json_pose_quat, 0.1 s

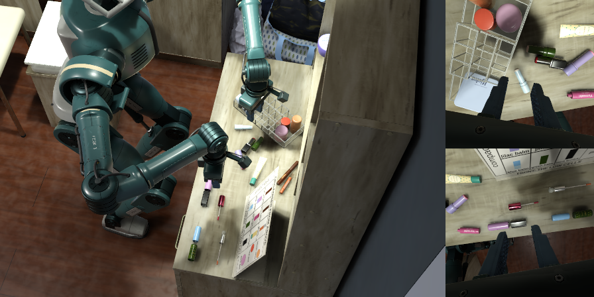R 400 -318 175, 5 0 -100, 6 -100 0, 33. L 463 -38 105, 1 0 -100, -46 -89 -1, 33. Base. Camera 556 -1139 1722, -9 51 -86, 98 18 1
{"right": {"position": [0.400, -0.318, 0.175], "rotation": [0.001, -0.999, -0.030, -0.027], "gripper": 0.033}, "left": {"position": [0.463, -0.038, 0.105], "rotation": [0.004, -0.972, 0.235, -0.006], "gripper": 0.033}, "base": [0.000, 0.000, 0.000]}

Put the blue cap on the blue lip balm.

{"right": {"position": [0.391, -0.343, 0.146], "rotation": [-0.040, -0.984, 0.171, -0.027]}, "left": {"position": [0.428, -0.036, 0.064], "rotation": [0.004, -1.000, 0.007, -0.003]}}
